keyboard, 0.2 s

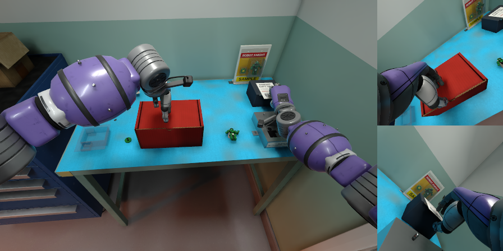R 353 477 603, 28 67 68, -2 -71 71, 28, tips 15 25 124, 23 69 125, 7 68 125, -10 40 66. L -72 400 425, 2 99 -13, 8 -13 -99, 32, tips 15 -23 124, 24 -70 125, 6 -71 125, -10 -40 66. Base. Head -8 47. Camera 557, 0 73 68, 100 0 0

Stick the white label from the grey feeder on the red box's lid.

R> a1 f1 w7 L> r7 thumb 0 -1 0 index 0 2 0 middle 0 2 0
